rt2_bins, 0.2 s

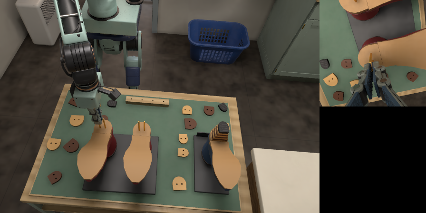R 622 97 232, 0 0 -100, 100 2 0, 3. Base. Camera 1050 302 932, -58 0 -82, -6 100 5

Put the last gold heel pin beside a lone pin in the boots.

0 128 128 127 130 127 126 229 128 128 128
